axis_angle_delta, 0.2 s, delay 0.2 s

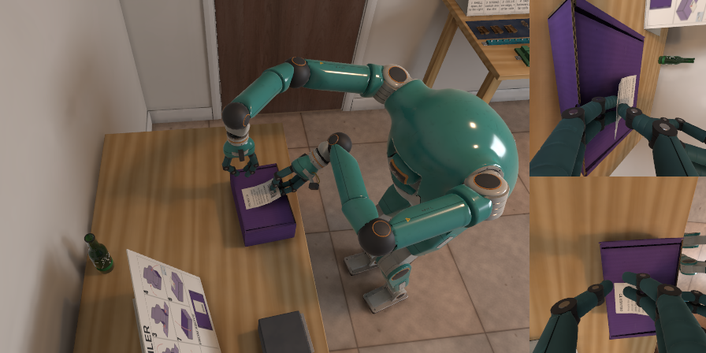R 632 -153 141, -5 1 -100, -99 14 5, 12, tips 0 -15 145, 12 14 147, -12 15 147. L 549 -78 112, 76 -10 -65, 64 -9 76, 0, tips 0 7 145, 12 -6 146, -12 -6 146. Base. Camera 895 631 1172, -25 -57 -79, -93 36 3

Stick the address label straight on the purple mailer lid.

right position: 0.1 1.0 -0.1; rotation: 0.83 -0.52 -0.19 0.1; gripper: 1.3; thumb: 0.0 0.0 0.0; index: 0.0 0.1 0.0; middle: 0.0 0.0 0.0
left position: -0.1 0.0 -0.4; rotation: 0.69 0.70 -0.17 0.1; thumb: 0.0 -0.7 -0.3; index: 0.0 0.4 -0.1; middle: 0.0 0.5 -0.1
base: 0.0 0.0 0.0
